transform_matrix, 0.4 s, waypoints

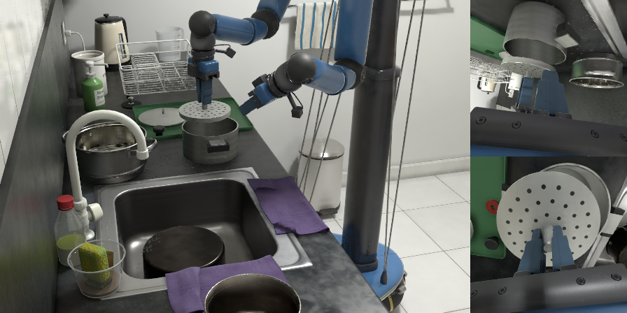R 514 144 1065, 0 0 -100, -37 93 0, 15. L 432 308 1085, 49 -59 -64, 76 65 0, 0. Base. Camera 806 1721 1630, -21 -88 -43, -97 24 -1
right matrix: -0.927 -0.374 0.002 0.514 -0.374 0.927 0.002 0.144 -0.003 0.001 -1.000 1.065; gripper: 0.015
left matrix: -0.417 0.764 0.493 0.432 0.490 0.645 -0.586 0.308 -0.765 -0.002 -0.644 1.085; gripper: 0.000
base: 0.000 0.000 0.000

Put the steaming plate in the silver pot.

right matrix: -0.928 -0.373 0.006 0.500 -0.373 0.928 0.008 0.168 -0.009 0.005 -1.000 1.035; gripper: 0.000
left matrix: -0.426 0.760 0.491 0.431 0.483 0.650 -0.587 0.308 -0.765 -0.012 -0.644 1.085
